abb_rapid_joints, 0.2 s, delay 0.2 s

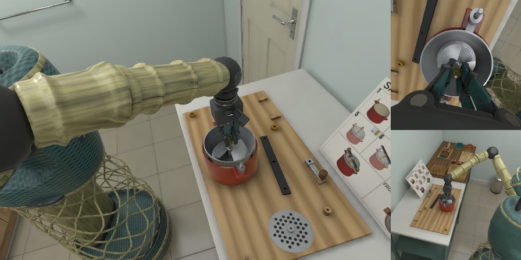R joints 130 20 50 104 -55 -63 -51, 702 0 165, 0 0 -100, -92 -39 0, 14. Torso joints 610. Camera 757 -513 747, -21 67 -72, 98 13 -16
MoveAbsJ [129.7,19.6,50.2,103.6,-55.0,-62.5,-51.3], vmax, fine, tool0;
g_MoveTo 14.0;
Set_torso [609.9];

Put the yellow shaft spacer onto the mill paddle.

MoveAbsJ [128.7,19.2,49.0,104.1,-56.1,-60.4,-50.8], vmax, fine, tool0;
g_MoveTo 0.0;
